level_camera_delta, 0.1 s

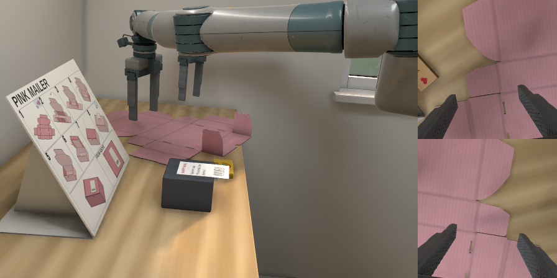R -39 380 1623, -2 100 -4, 43 4 90, 100. L -165 379 1361, 2 100 4, 43 -5 90, 100. Base. Camera 475, 2 31 95, 100 -8 0

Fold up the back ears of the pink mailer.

R500514500500500500500 L499515501500500500500 B500500500
